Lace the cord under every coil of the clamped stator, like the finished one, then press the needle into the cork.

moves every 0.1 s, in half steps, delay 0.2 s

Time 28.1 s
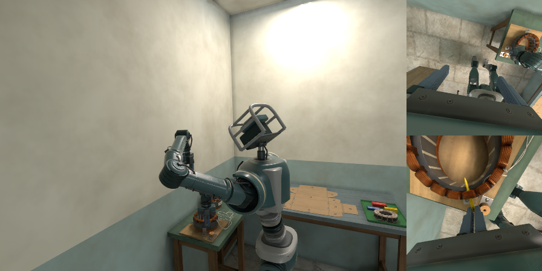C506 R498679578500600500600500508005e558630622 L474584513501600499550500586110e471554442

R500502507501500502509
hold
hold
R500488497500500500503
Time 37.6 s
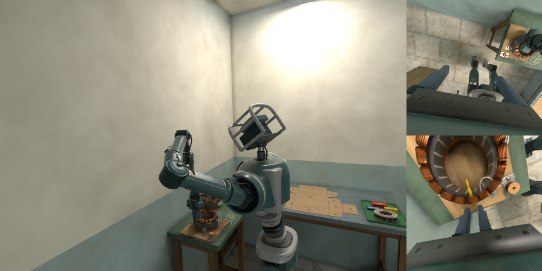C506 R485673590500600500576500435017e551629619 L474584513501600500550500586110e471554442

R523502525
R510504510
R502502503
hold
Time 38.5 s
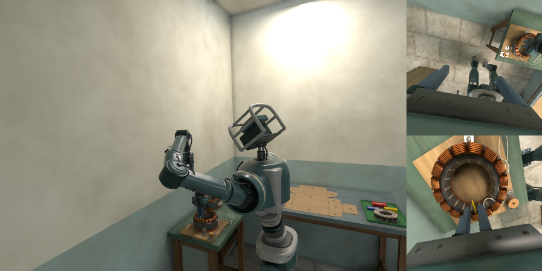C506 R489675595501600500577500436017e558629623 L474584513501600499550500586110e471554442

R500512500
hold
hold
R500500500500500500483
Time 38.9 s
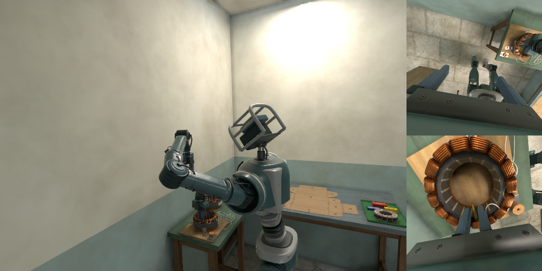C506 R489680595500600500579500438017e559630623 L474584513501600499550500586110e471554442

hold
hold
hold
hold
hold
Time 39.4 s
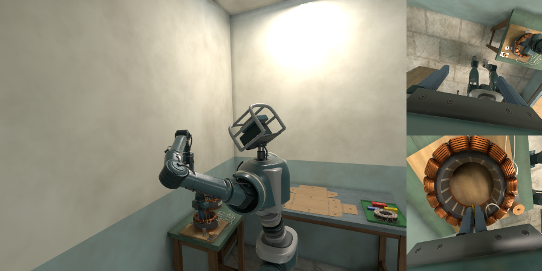C506 R489680595500600500579500438005e559630623 L474584513501600499550500586110e471554442

R507498507
R520494520500504500500e524504510
R530494535
R536496540500504500500
R534498537500512500500
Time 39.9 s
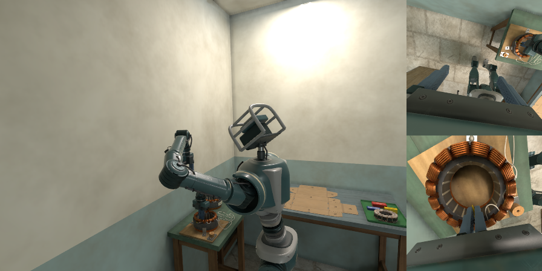C506 R492679599500600500577500437005e563630625 L474584513501600500550500586110e471554442

R529500531500524500500
R520500518500532500500
R512500506500536500500
R499500496500536500500
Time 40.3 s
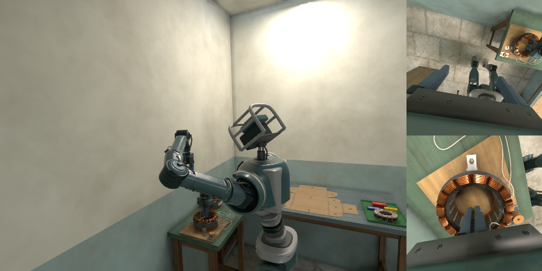C506 R498679605500600500570500428005e570630628 L474584513501600499550500586110e471554442

R486500488500536500500
R472502481500528500500
R461500476500514500500
R455500475
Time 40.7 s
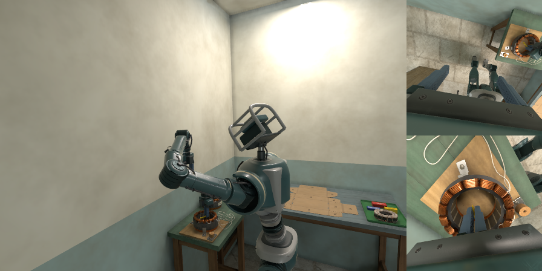C506 R497679604500600500549500413005e567632626 L474584513501600499550500586110e471554442

R455500478
R463502482
R476502488
R488504494500500500510
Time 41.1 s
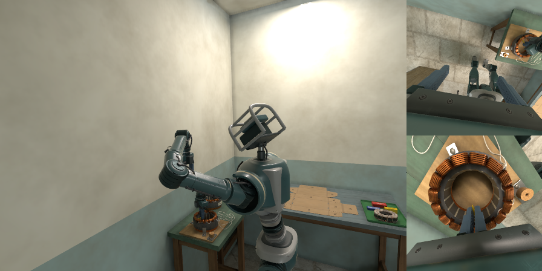C506 R487679599501600500546500411005e559632621 L474584513501600499550500586110e471554442

R496502498500500500509
hold
hold
R501488502500500500503
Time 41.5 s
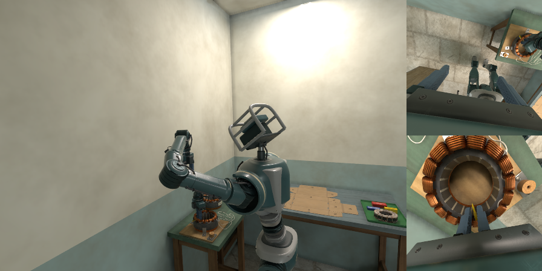C506 R486679598501600500546500411014e557632620 L474584513501600499550500586110e471554442

R504464502
R485456493
R454472477
R439490467
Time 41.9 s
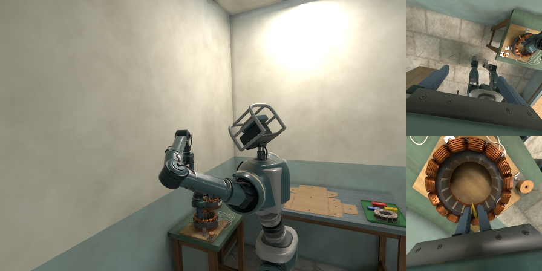C506 R486675598500600500546500411017e556630621 L474584513501600499550500586110e471554442

R449500473
R469502485e475500476
R487502495
hold
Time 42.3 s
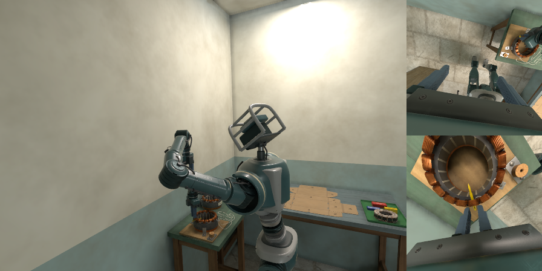C506 R475673592501600500546500411017e546627615 L474584513501600499550500586110e471554442

hold
hold
R500520500
R499536498498500501500
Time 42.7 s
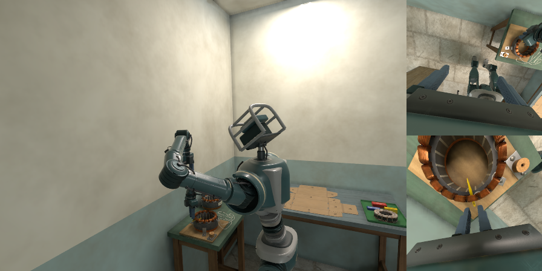C506 R475673592501600500546500411017e546628614 L474584513501600499550500586110e471554442

R500536497
R500524500
R500512500
hold
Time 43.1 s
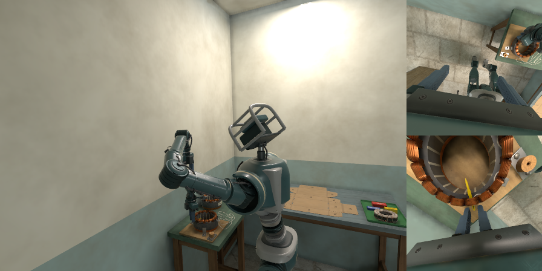C506 R475679592500600500546500411017e547630613 L474584513501600499550500586110e471554442

hold
R500500500501500502483
hold
hold
hold
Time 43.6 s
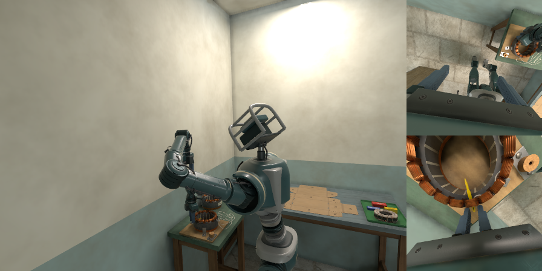C506 R475680592499600500546500411008e547630613 L474584513501600499550500586110e471554442

hold
hold
R489498495
R468494483
R450492475
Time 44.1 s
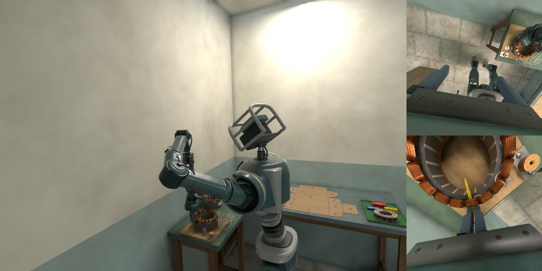C506 R474680592499600500546500411005e546630613 L474584513501600499550500586110e471554442

R442494470
R444498474500502500500
R449500477500504500500
R461500501
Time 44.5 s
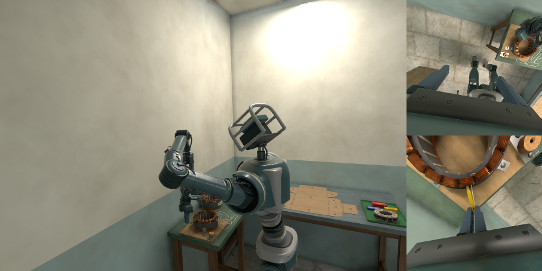C506 R462679586500600500546500411005e536625604 L474584513501600499550500586110e471554442

R480498537501504502500
R500500554498506501500
R514500544498510501500
R529500531500518500500
